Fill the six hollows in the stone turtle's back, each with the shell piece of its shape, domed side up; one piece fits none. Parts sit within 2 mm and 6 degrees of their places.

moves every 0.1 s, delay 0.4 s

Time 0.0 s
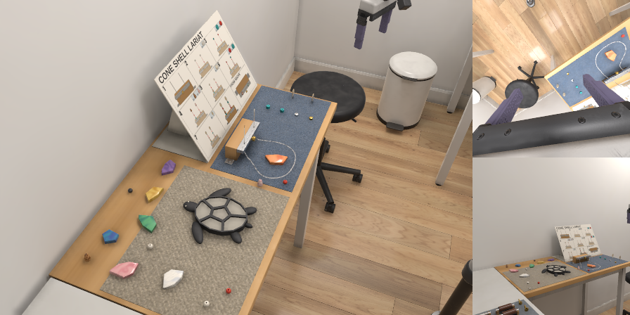C545 R589686552500600499429500430110e677646551

hold
B503502504
B510507514
B520514529
B529521543
B536528554
B542533562
B546536568
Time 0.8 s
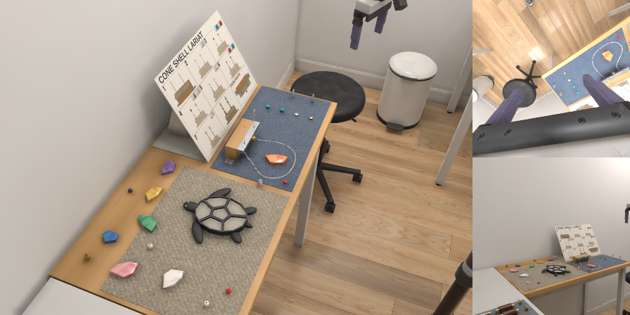C545 R576685547500600499433499426110e667647551

B547537571
B547536571
B544534567
B540531560
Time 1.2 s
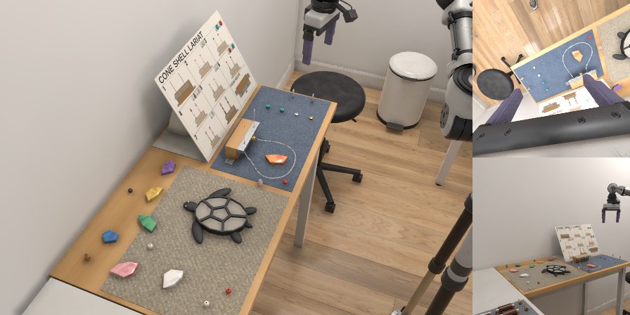C545 R538686528500600499446499416110e624646546

B534526550
B526520539
B517512526
B507505511
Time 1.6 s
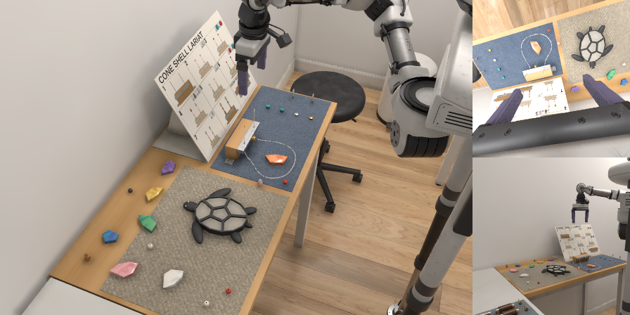C545 R494686493501600499465500406110e578646531

hold
hold
hold
hold
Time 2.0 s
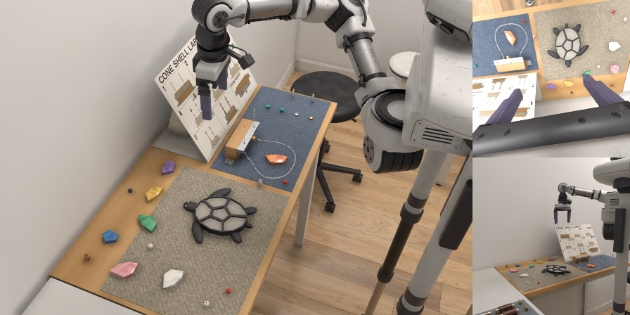C545 R482686480501600500472500404110e560646522

hold
hold
R497500502500504500460
R491501504500510500460
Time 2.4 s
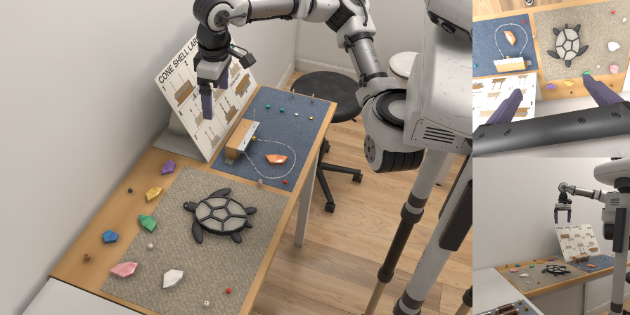C545 R483686481501600499471500404110e561646523

R483506508500519500460
R476514512500528500500
R470529516500535500460e480515501
R467543518500540500460e477523503
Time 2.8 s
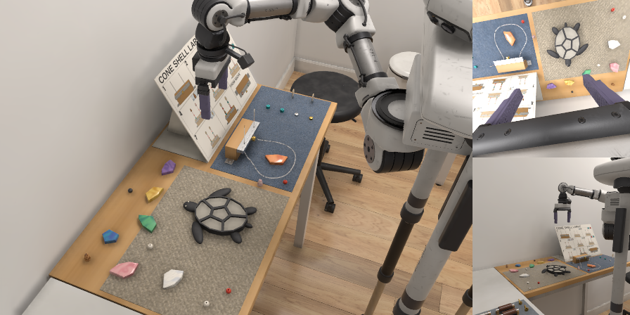C545 R481686482501600499465500406110e560646522

R464557518500542500473
R464564518501542501500
R465567518501542501500
R465568518500541501500
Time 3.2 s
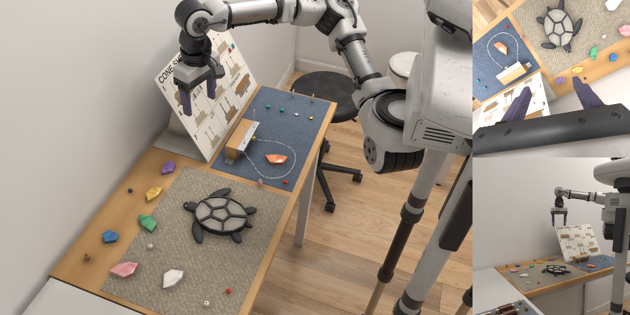C545 R468700489502600499420501441070e552650522

R468568517500538501500
R473567514500532501500
R481561510501523501500
R488552506501514501500
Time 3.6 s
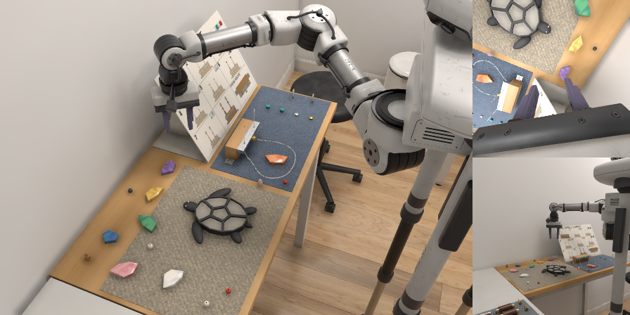C545 R454725496501600499400501491048e540661521

R494537503500507501500
R498523501
R499510500
R500503499
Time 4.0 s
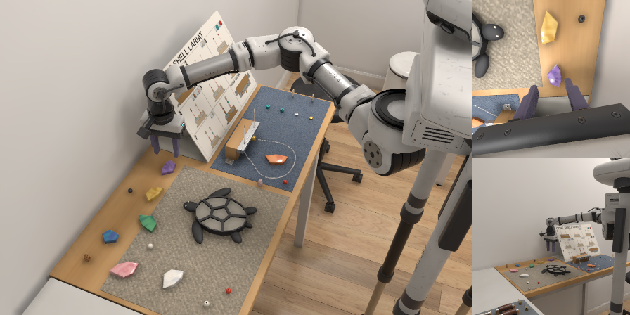C545 R446753501501600499404501528048e532674519

hold
hold
R501503502
R501507503
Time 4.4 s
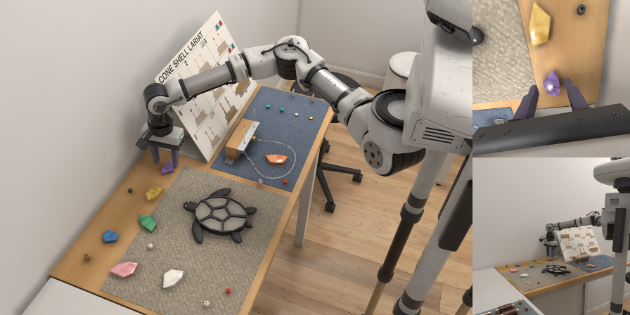C545 R445757501500600499404501529048e531678519

R502512504
R502515503
R501513502
R500508501
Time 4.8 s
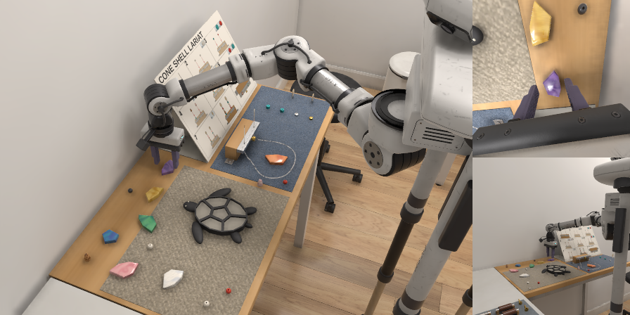C545 R446759502500600499404501529048e531679519

R500504500
hold
hold
hold
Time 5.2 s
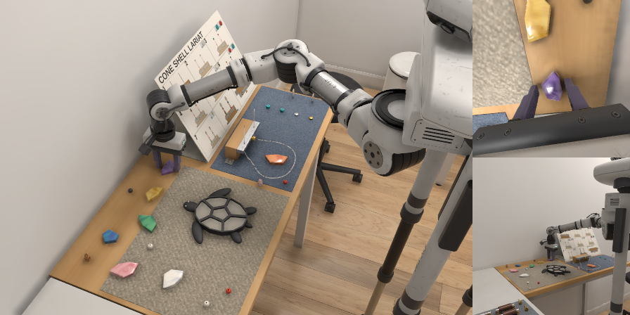C545 R446764502500600499404501529048e532681519

R500500500500500499460
R500500500500500499460
R500500500500500500460
R500500500
hold
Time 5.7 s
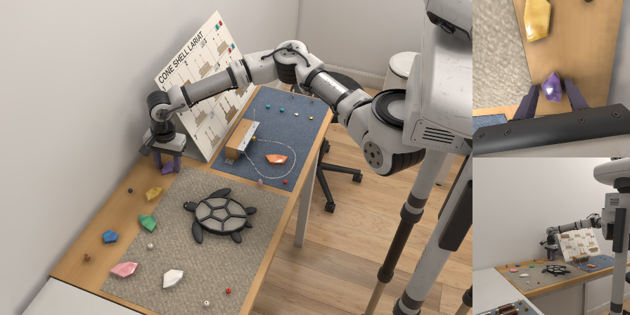C545 R446764502501600499404501528048e531681519

R500500500500500500466
hold
hold
R500496500
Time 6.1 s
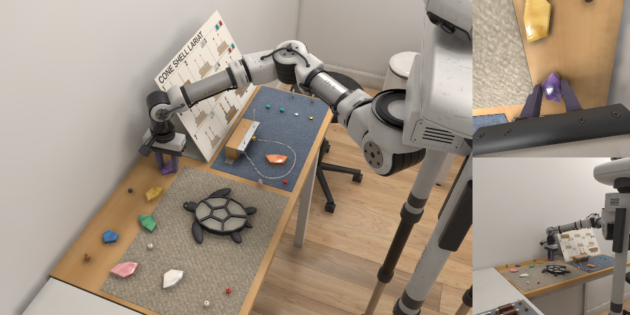C545 R446764502501600499404501528033e531681519

R500489500
R502480498500502500500
R506471493500506500500
R514471486501514500500
R523480477501522500500
R531491469500529500500
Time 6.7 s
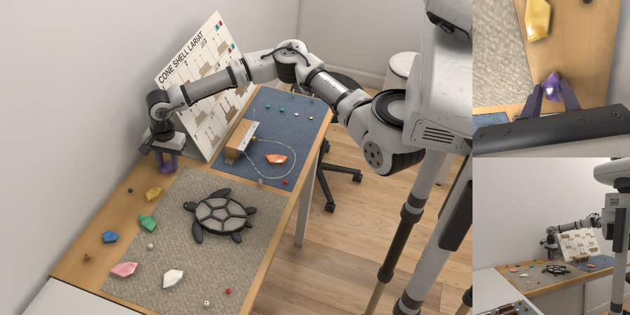C545 R446761502501600499404501529033e532679519

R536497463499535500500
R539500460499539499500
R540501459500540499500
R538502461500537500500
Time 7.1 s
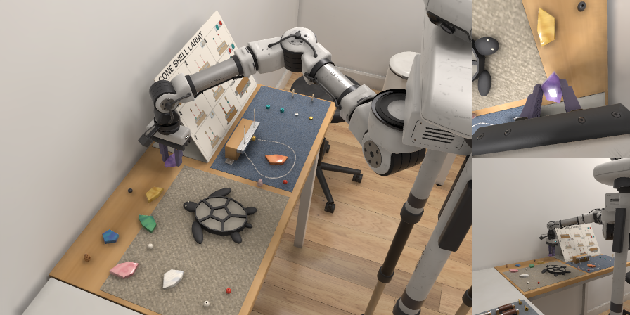C545 R455751493500600500418500557033e538670522

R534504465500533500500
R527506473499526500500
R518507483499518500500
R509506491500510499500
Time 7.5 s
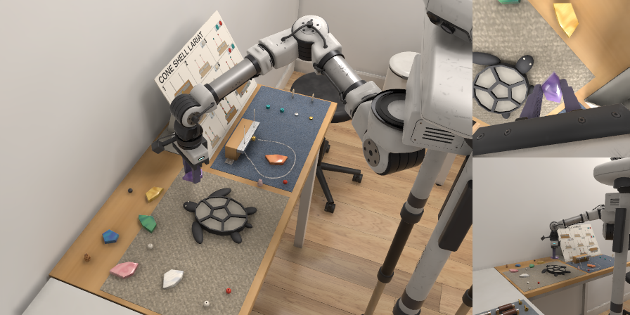C545 R472751476500600500461500592033e543663523

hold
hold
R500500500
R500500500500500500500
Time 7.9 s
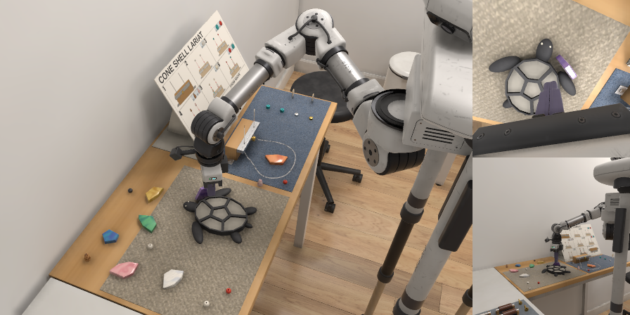C545 R481754467501600500489500599000e544662522

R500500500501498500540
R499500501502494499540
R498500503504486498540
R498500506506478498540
